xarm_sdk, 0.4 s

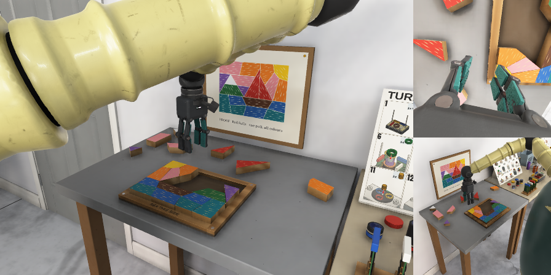R 736 -137 85, -1 0 -100, -96 29 1, 52. Base. Camera 0 -597 455, 81 45 -38, 49 -87 -1
arm.set_servo_cartesian([735.7, -137.4, 85.2, 179.4, 0.0, -107.0])
arm.set_gripper_position(391)
base.move(0.0, 0.0, 0.0)

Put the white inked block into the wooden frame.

arm.set_servo_cartesian([819.5, -56.4, 86.1, 179.6, 0.4, -117.7])
base.move(0.2, 0.0, 0.0)
